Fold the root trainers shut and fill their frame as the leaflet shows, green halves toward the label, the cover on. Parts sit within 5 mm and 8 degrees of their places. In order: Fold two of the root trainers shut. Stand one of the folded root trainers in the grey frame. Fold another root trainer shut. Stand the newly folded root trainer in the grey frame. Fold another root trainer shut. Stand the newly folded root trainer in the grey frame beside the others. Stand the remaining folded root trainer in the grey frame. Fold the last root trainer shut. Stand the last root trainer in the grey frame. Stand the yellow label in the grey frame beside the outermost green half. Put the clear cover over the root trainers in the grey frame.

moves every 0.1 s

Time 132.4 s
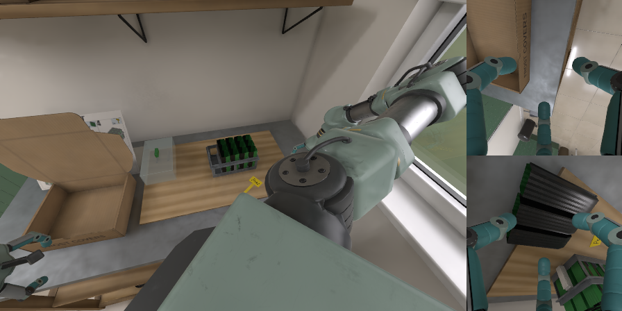C548 R578651371472596491406471484075t500455646i539523647m460523646e601542328 L382619267484595528572531438075t500546647i539477647m461477647e378573182 E443548

R516506503482563491500e498507504
R517507503483562492500e498508504
R515504502485555492500e498506504
R512503502488544494500e498506504
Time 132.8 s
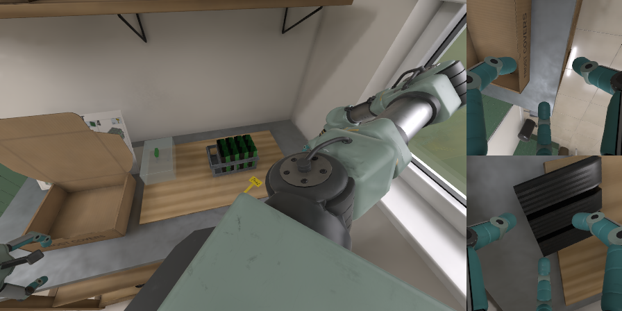C548 R583653372475596491416483551075t500455646i539523647m460523646e600544329 L382619267484595528572531438075t500546647i539477647m461477647e378573182 E443548

R507508500492526498500e501516502
R504516500496510502500e503526499
R501520499498501505500e504532498
R498518498499498506500e502529498 Le500500502
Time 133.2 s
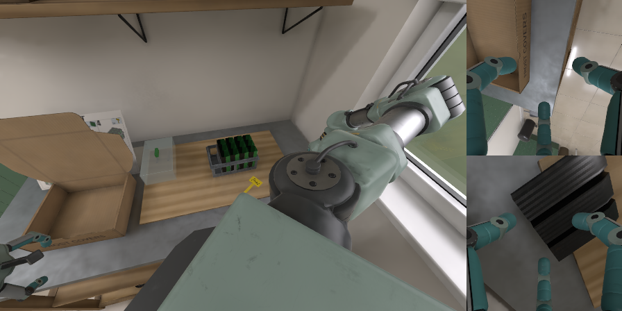C548 R584658372472595489424485564075t500455646i539523647m460523646e601551329 L382619267484595528572531438075t500546647i539477647m461477647e378573182 E443548

R490510495498499506500e503521495
R480504491498500506500e504515494
R471500487497500507500e507516488
R467500485497500508500e507517487
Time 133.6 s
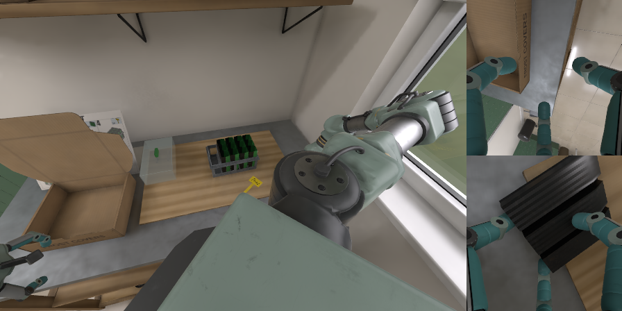C548 R577660370465593486426482564075t500455646i539523647m460523646e602557327 L382619267484595528572531438075t500546647i539477647m461477647e378573182 E443548

R468501486497500509500e505519490
R473502488497500510500e503522493
R482505492496500510500e500526496
R489505495496500510500e499527496
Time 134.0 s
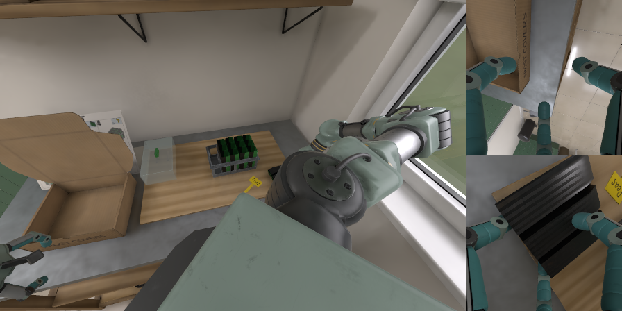C548 R569662366455588482428476565075t500455646i539523647m460523646e604563323 L382619267484595528572531438075t500546647i539477647m461477647e378573182 E443548

R493495497e501516494
R492481496500500502500e506500490
R486464493501500498500e510479487
R479454489502500495500e510464489
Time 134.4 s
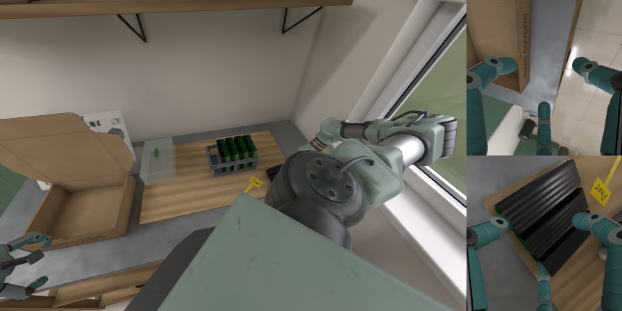C548 R565656365453586482429475565075t500455646i539523647m460523646e606565320 L382619267484595528572531438075t500546647i539477647m461477647e378573182 E443548

R469450486503500493500e507458494
R461453484503500492500
R452462481504500491500
R446471479503500492500
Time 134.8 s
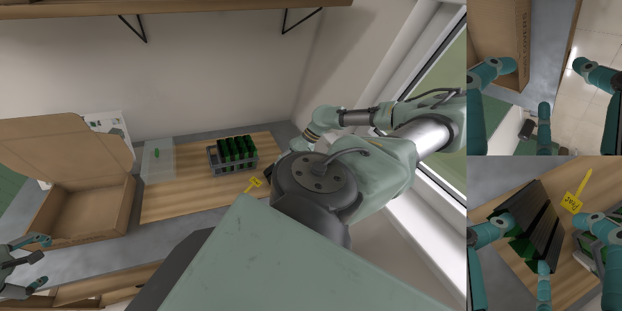C548 R553642360462591485426480565075t500455646i539523647m460523646e608551319 L382619267484595528572531438075t500546647i539477647m461477647e378573182 E443548

R445482478503499492500
R450491479502500494500
R463497484502500496500
R477500490501500498500
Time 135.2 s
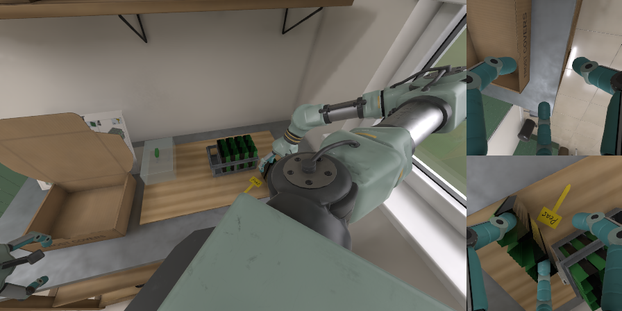C548 R538639354469594488425484564075t500455646i539523647m460523646e603544325 L382619267484595528572531438075t500546647i539477647m461477647e379573182 E443548

R490500494501500499500
hold
hold
hold
hold
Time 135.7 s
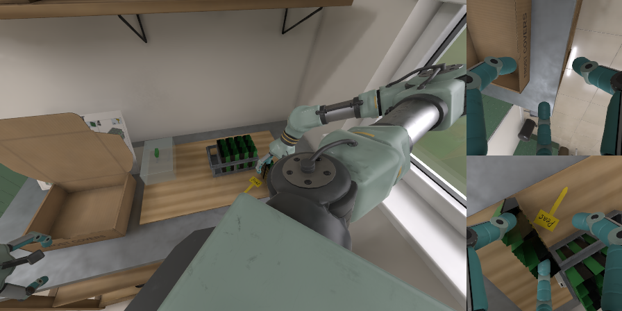C548 R536639353469594488425484564075t500455646i539523647m460523646e602544327 L382619267484595528572531438075t500546647i539477647m461477647e378573182 E443548

R501499501500501500500t500508500i493496500m507496500
R503500503500502500500t500512500i490494500m510494500
R505501505500503500500t500512500i490494500m510494500
R506502505500503500500t500512500i490494500m510494500
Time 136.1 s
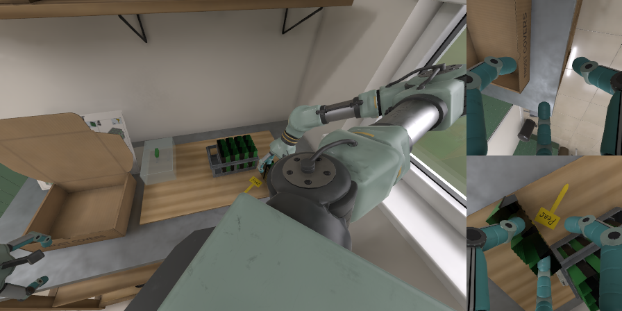C548 R537640355469594489426484565052t500467646i530517647m470517647e602544327 L382619267484595528572531438075t500546647i539477647m461477647e378573182 E443548

R505503504t500501500i498499500m502499500
R504503503500502500500t500503498i495497498m505497498
R504497502t500507497i491495496m510493496
R503485500t500511496i488493495m512491495
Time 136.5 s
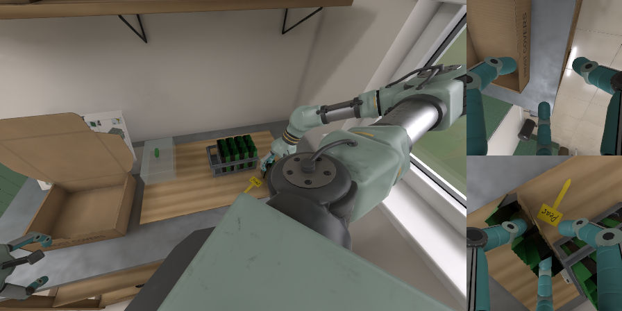C548 R538640356469594489427484567043t500469646i522513644m474518646e602544327 L382619267484595528572531438075t500546647i539477647m461477647e378573182 E443548

R494463499501500500500t500510497i492495497m510491496
R483442498502501500500t500511497i494497498m510489496e504480489
R473426497m510488496e499474493
R465419498503501499500i498499500m510487496e495475499
